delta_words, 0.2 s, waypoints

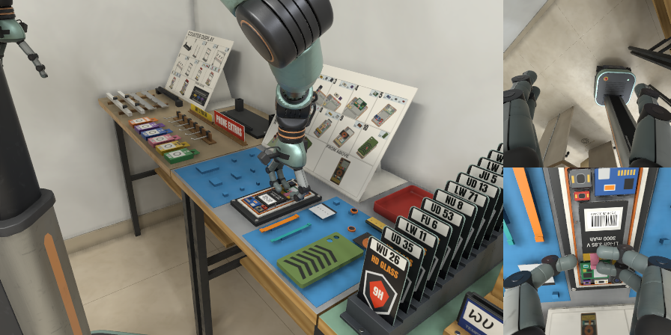R 85 473 767, -1 100 2, -55 -3 83, 23, tips 0 -21 130, 12 19 130, -12 19 131. L -686 256 1104, 0 100 0, 99 0 -12, 126, tips 0 75 145, 12 -74 147, -12 -74 147. Base. Camera 1283, 0 46 89, 100 0 0

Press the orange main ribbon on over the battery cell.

R left 14 up 3 near 49 tipaway 0 close 1t500501500i500500500m500500500 L near 1 tipaway 0 B500500500
